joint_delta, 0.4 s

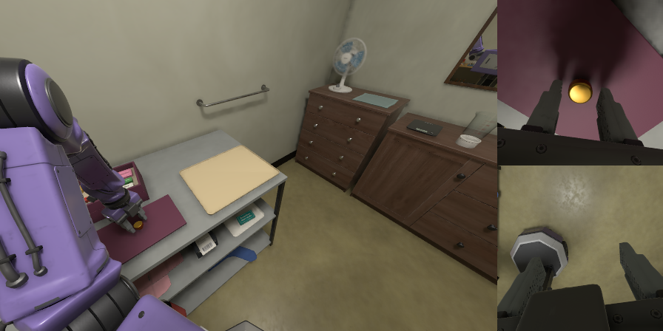R joints 153 -1 -41 78 48 -98 -10, 486 -470 303, 0 0 -100, 0 -100 0, 94. L joints 158 17 -54 123 26 -36 -146, 264 537 49, 0 0 -100, 100 8 0, 44. Torso joints 650. Base. Camera 128 34 596, 70 31 -64, 40 -92 0

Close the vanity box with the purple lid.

L489523507497494525491500 B500500500
